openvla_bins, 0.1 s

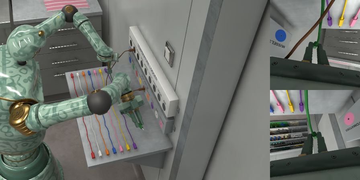R 19 156 1490, 40 91 8, 80 -39 45, 13. L -139 -181 1868, 7 2 100, -99 -9 8, 13. Base. Camera 1269, 5 -72 -69

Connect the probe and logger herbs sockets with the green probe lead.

126 115 123 129 119 120 1 128 122 118 127 140 137 0 128 128 128
